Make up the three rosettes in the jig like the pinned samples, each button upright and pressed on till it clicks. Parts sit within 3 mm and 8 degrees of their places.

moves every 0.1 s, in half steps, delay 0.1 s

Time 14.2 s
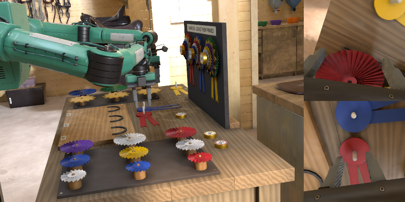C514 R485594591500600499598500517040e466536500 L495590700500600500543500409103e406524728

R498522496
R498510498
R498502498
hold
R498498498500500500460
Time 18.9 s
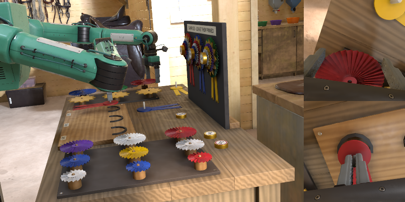C514 R451590608500600500515500401006e465546517 L495590700500600500543500409103e406524728

hold
hold
hold
R496498496500500510500
R492500494498500518500
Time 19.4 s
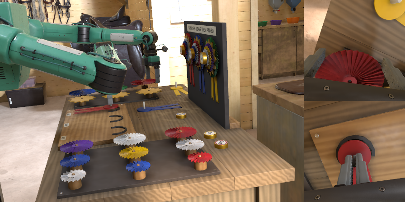C514 R451592608497600500515500401006e465547517 L495590700500600500542500409103e406524728

R494504494498498518500
R498504498498498514500
R502502498498500508500
R506502498
R502502498502500492500
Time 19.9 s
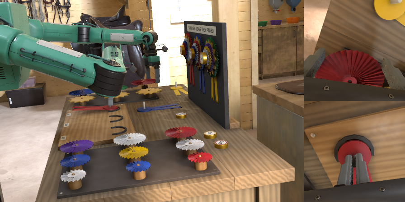C514 R451593608487599497516499401006e465548517 L495590700500600500542500409103e406524728

R498504498504500484500
R496502498504500482500
R496502498502500484500
hold
R498498498500500496500
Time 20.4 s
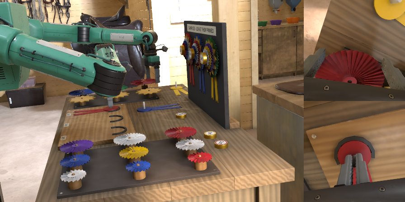C514 R451594608499600500516500401006e465548516 L495590700500600500543500409103e406524728

R500498498
hold
R500500498500500500520
hold
R498498498
